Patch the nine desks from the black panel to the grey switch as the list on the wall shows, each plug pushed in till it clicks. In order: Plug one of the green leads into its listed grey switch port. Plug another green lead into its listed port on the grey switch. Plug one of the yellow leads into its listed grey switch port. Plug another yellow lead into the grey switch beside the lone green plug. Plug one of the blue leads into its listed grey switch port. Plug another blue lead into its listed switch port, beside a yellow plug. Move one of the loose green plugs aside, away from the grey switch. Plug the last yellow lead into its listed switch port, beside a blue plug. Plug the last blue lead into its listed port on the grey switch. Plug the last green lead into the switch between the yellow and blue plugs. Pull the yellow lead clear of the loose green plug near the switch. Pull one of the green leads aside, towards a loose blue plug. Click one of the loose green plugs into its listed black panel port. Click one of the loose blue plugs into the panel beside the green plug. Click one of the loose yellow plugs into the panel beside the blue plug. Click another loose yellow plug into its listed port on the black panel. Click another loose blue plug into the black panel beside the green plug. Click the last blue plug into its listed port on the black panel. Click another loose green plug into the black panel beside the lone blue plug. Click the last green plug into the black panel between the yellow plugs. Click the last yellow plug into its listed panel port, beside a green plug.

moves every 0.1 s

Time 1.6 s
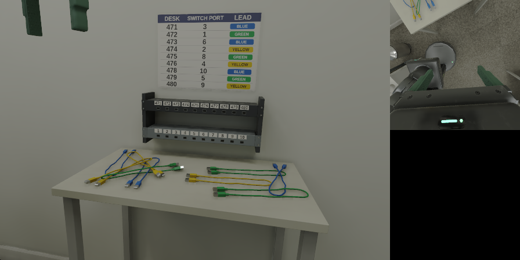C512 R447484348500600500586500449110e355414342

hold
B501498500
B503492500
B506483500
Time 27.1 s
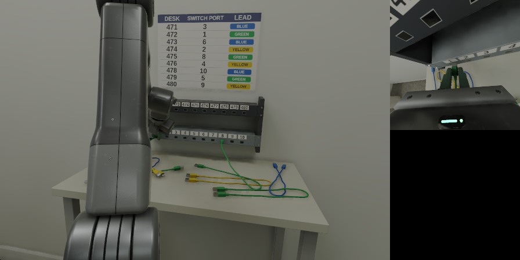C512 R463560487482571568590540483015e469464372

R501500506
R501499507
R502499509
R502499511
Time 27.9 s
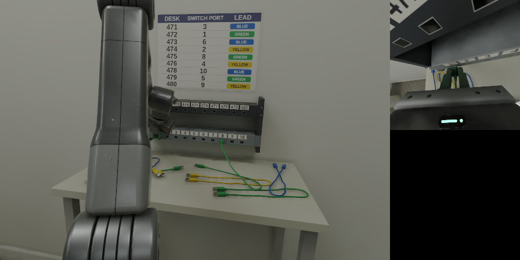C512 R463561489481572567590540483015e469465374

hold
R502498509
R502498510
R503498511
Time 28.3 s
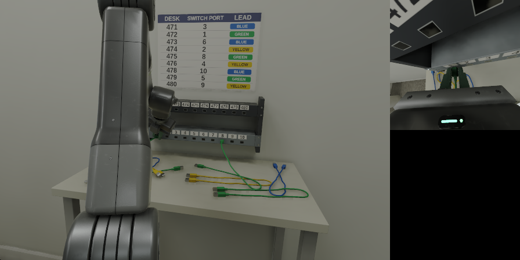C512 R463561489481572567590540483015e469465374

R503498511
hold
hold
hold
R501498506
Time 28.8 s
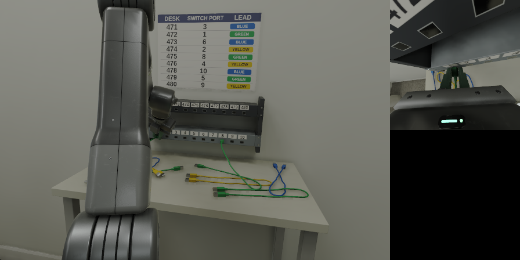C512 R463561489481572567590540483015e469465375

R501498501503501500510
R501498500503501500508
R501498500
hold
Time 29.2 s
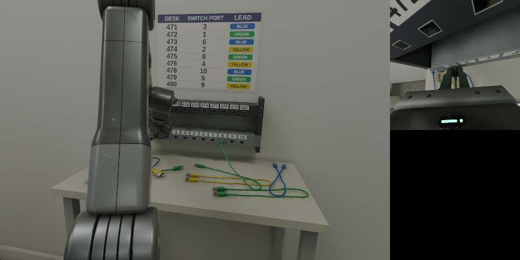C512 R463561490482571568590540483023e469465374

hold
hold
hold
hold
R500496497
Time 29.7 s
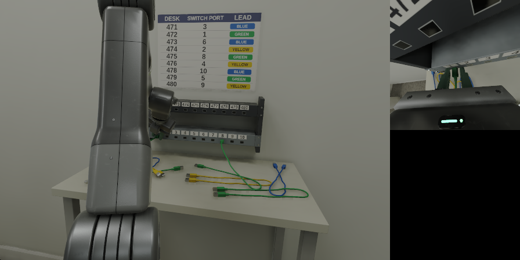C512 R463561490482570569590540483023e469465374

R500492494
R498488488499498499500
R496484482499494498500
R494482474499486496500
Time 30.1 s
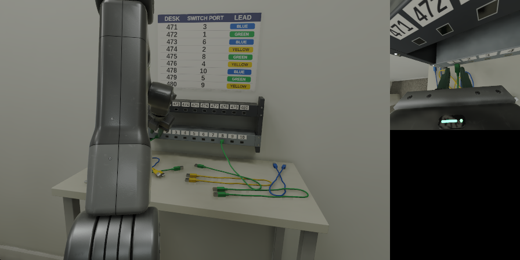C512 R462556485480571567591538486023e469462368

R491484469498479493500
R486490468498471492500
R481497468499465492500
R479502472499462493500
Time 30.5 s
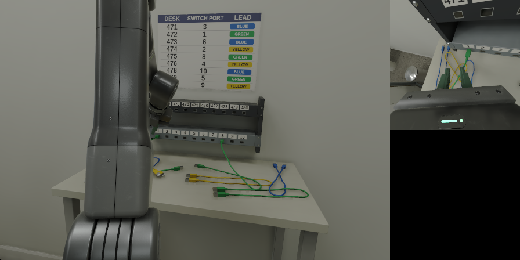C512 R456552472463576554593528525023e472459360

R478505474499460494500
R477508476500460495500
R477508476501460495500
R478508476501460495500
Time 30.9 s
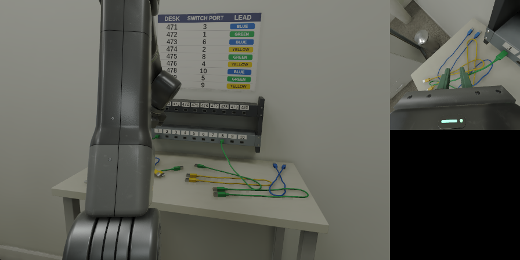C512 R446555461446580526565520574023e472461365

R479508475502461495500
R480508475503461495500
R481507476504461496497
R481507476504461497500
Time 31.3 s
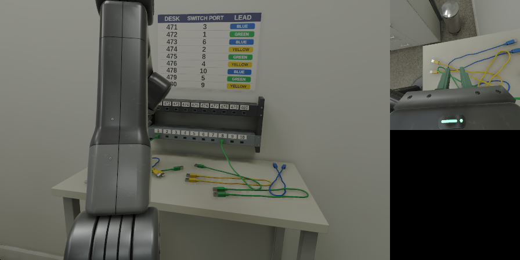C512 R437558451445584496513513598023e468464371

R482508476504461498500
R483507477505462498500
R483508478506462499500
R483510479505463500500
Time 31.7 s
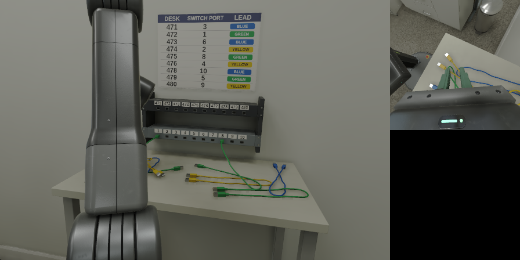C512 R429562441458586473456506589020e462466375

R485513480505466500500
R488515483504473501500
R491516487503479501500
R494514492502487501500
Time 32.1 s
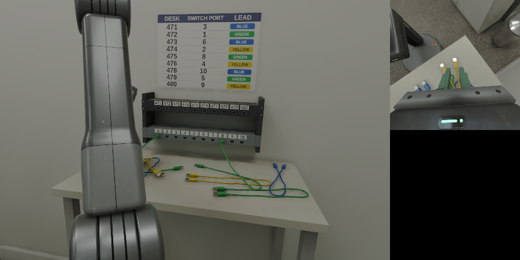C512 R423569434471588463422501563020e455469377

R497510495501493500500
R499505497
R500501499
hold
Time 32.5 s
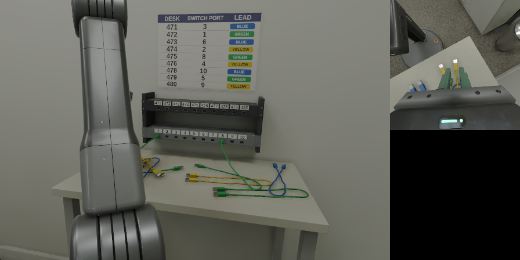C512 R422572433474588462418501558020e453470378

hold
R499502498500500501500
R498505497
R497512495
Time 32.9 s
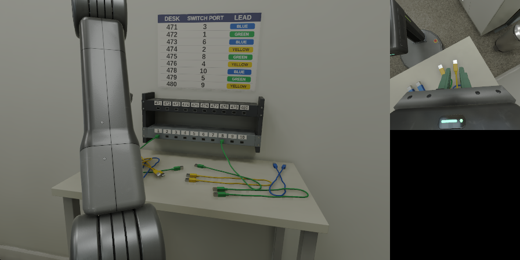C512 R421574432473588462418500558020e453470379

R496517494
R497518496
R499515497
R500510498
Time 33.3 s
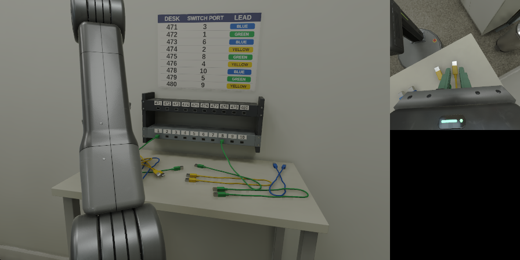C512 R420581431473588461418500558020e451472381

R501506499
R501503499
hold
R500499499
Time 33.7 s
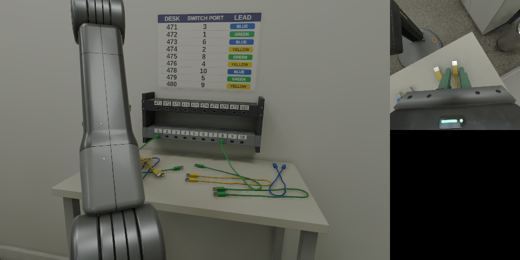C512 R420583431473588461418500558020e451472382

R500499499500499500480
hold
hold
hold
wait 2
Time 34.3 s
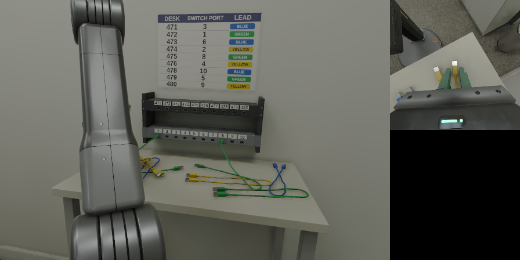C512 R420582431473588461418500557020e451472382

hold
hold
hold
hold
R501495500501502500500
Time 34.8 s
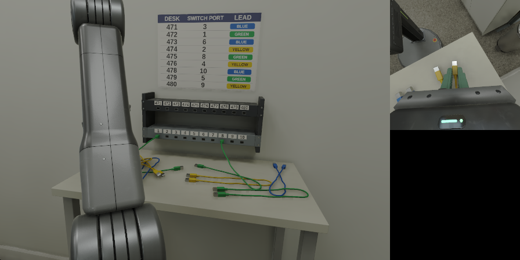C512 R420582431473588461418500557012e451472382

R501489500501504500500
R503481502500509500500
R506476506499516500500
R512472511500525501500
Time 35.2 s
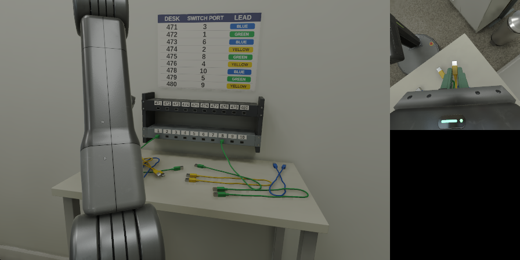C512 R422574433466588467430500572012e454469378

R516470515500531500500
R520470518500536500500
R522472521500538500500
R524472521500539500500
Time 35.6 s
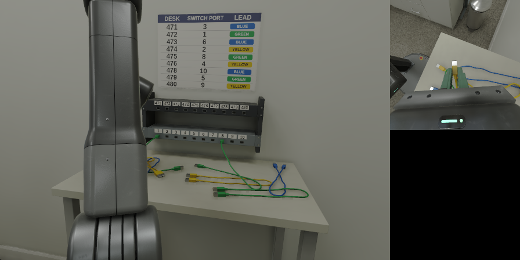C512 R431561442454588490479500598012e464463368

R525473521500539500500
R526476522500539500500
R526480522500539500500
R527486521500540500500
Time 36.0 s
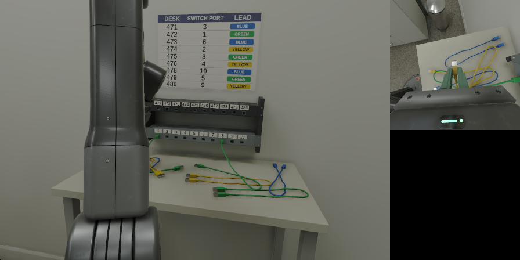C512 R442551452456588518538500592012e469459358

R528493521500540499500
R528499521500539499500
R528503520500539500500
R529505520501540500500
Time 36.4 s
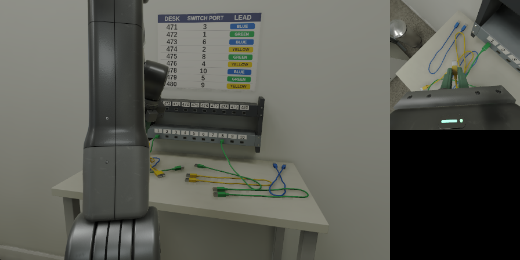C512 R455551461474588539584501554012e470458355

R529505519500540499500
R527506519500537499500
R526507520500534500500
R522508521501529500500
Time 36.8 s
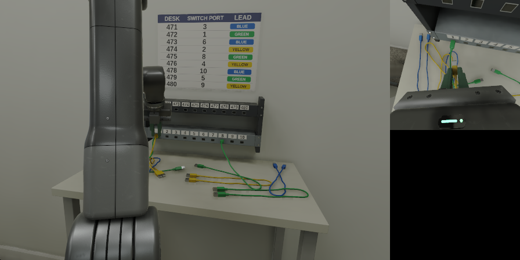C512 R467554470498588547600501503012e468459359

R517509522501522500500
R511510522500515500500
R507510520500509500500
R504507514500505500500
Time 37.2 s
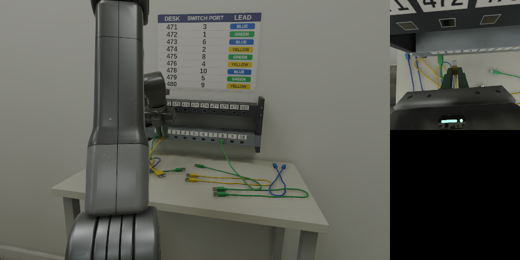C512 R471559479508588546599500483012e467463370

R502503508
R501501502500501500500
hold
R500499499
hold
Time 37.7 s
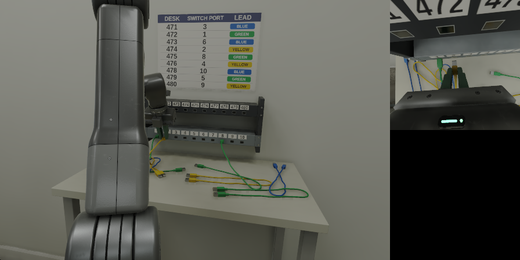C512 R471560481508588546598500481012e466464372

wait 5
R501499500
R501499502501500500500
R502499503
R502499504
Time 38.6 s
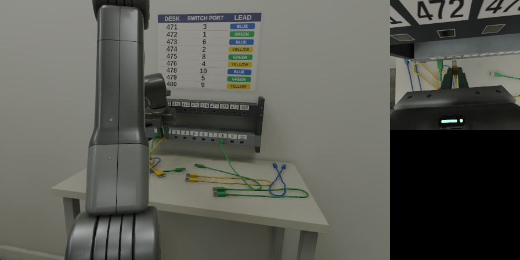C512 R472559482508588547598500481012e466465373

R502499504
R501499504
R501499504
R501499505
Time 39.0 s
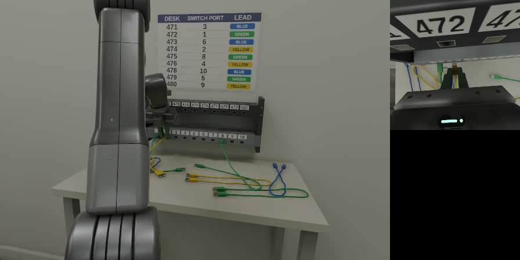C512 R472559484509588546598500481012e466466375

R502499505
R502499506
R502499507
R502499508
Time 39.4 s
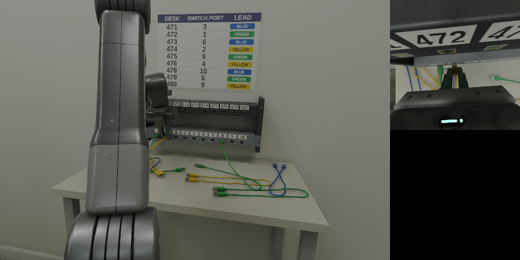C512 R472559485508589545598500481012e466467376

R502499509
R502499510
R502499509
hold
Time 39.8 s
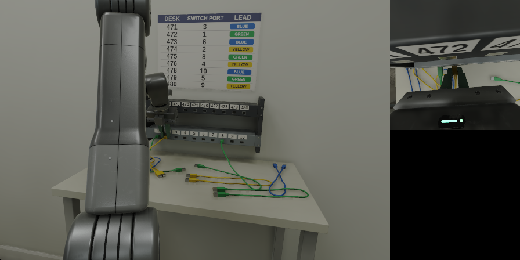C512 R473559486508589544598500481012e466467378

hold
R502499505
R501499501503500499510
R501499500503500499508
R501499500502500500500
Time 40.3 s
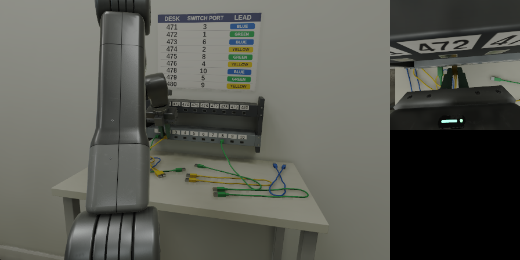C512 R473559486509588546598500481012e466467377

hold
hold
hold
hold
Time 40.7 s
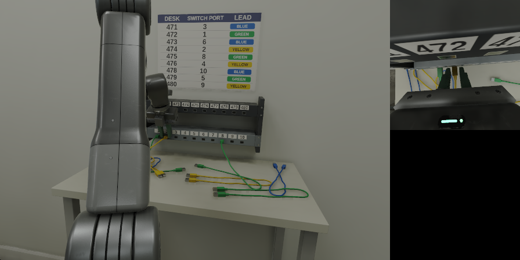C512 R473559487509588547598500481020e466467377

hold
hold
R500496496
R499492493
R498486487500498500500
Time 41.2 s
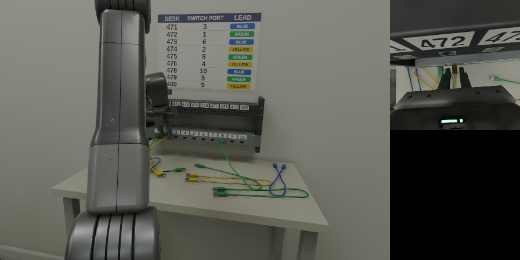C512 R472558485509588547598500481020e466466375

R497481480500495500500
R498478472498489500500
R501478466495482500500
R510480463491474499500
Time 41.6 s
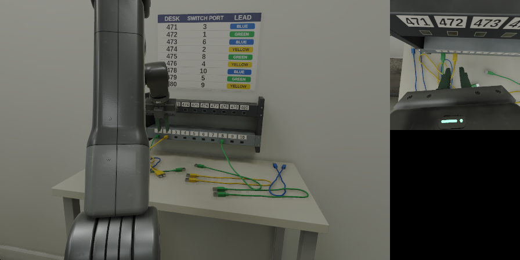C512 R472549474501590544600500498020e469460363

R517482462489468499500
R524488465489465498500
R529494467490463496500
R532504468494461497500
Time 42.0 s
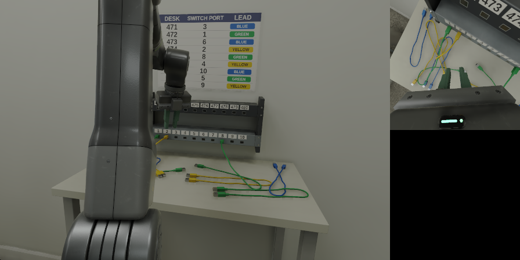C512 R481544459486595526588499548020e475458357

R533511468498460499500
R533520469501462502500
R530527471504463506500
R527534473505466509500
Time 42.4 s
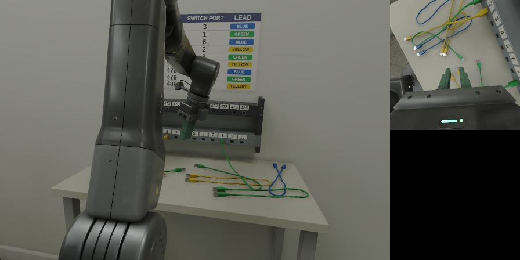C512 R495553445470594516547500588020e481458357

R523538475504470510500
R518536480502476509500
R514531484501482506500
R509522490501489503500
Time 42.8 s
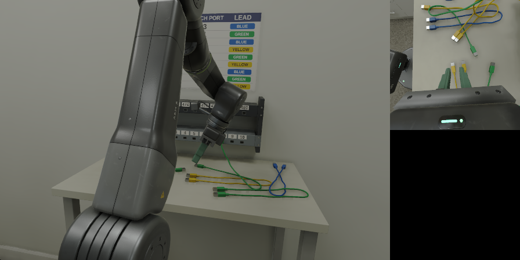C512 R503568436454589505511500599020e491463367

R504513494500494501500
R502506497
R501501499
hold
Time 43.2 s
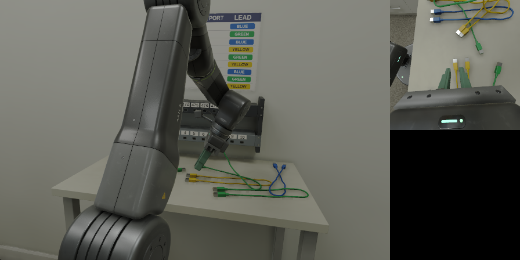C512 R505572435453588503506500600020e492464370

hold
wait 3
R499499500
hold
hold
